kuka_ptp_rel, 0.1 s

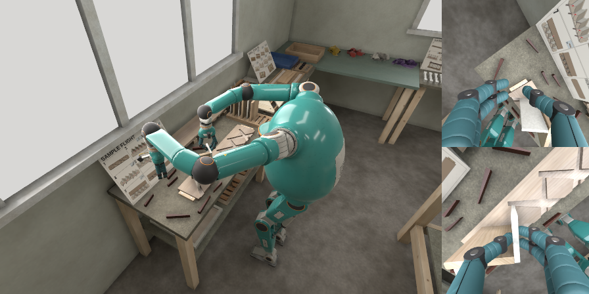R joints 103 6 -71 66 87 -93 -150, 423 155 180, -3 -3 -100, -64 -77 4, 4, tips 0 -10 145, 12 11 146, -12 11 146. L joints 77 91 -59 88 -81 92 -20, 466 474 251, -1 1 -100, 80 -60 -1, 22, tips 0 20 145, 12 -19 146, -12 -19 146. Torso joints 464. Base. Camera -166 988 1064, 40 -65 -65, -86 -52 -1

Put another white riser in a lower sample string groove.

R: GRIP(4.8)
R: SET_thumb({thumb_x 0.0, thumb_y -24.8, thumb_z 13.1})
R: SET_index({index_x 0.0, index_y 21.1, index_z 9.5})
R: SET_middle({middle_x 0.0, middle_y 21.6, middle_z 9.1})
L: GRIP(22.5)
